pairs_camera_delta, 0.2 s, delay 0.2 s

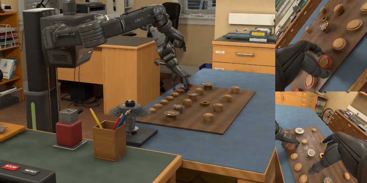R 157 -180 1862, -4 85 53, 99 -5 14, 58, tips 12 -9 104, 12 87 104, 5 37 62, -8 34 55, -18 32 50. L 203 -10 2081, 1 97 26, -77 -16 62, 52, tips 13 -7 104, 20 -71 105, 5 -72 105, -8 -34 55, -18 -33 50. Base. Camera 557, -1 -97 -26

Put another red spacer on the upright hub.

R: position x=+0 y=+0 z=+0 grip=+1 thumb thumb_x=+0 thumb_y=+0 thumb_z=+0 index index_x=+0 index_y=+0 index_z=+0 middle middle_x=+0 middle_y=+0 middle_z=-1 ring ring_x=+0 ring_y=+0 ring_z=+0 little little_x=+1 little_y=+0 little_z=+0 | L: position x=+0 y=+0 z=+0 grip=-12 thumb thumb_x=+0 thumb_y=-7 thumb_z=+0 index index_x=+0 index_y=+7 index_z=+0 middle middle_x=+0 middle_y=+7 middle_z=+0 little little_x=+0 little_y=+0 little_z=+0 | base forward=+0 left=+0 turn_left=+0.0
